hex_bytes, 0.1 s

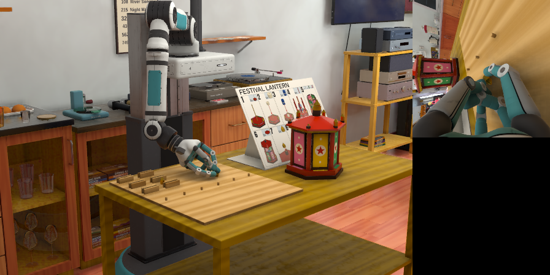R 28 571 1872, 82 48 -30, -16 71 69, 23, tips 0 18 120, 20 -6 146, -14 -14 93, -12 17 147, 1 1 133. Base. Camera 605, 0 24 97, 100 0 0

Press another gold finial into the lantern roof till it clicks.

80D81380E800800800D298007F47FF800800800800800800800800800800800800800800800
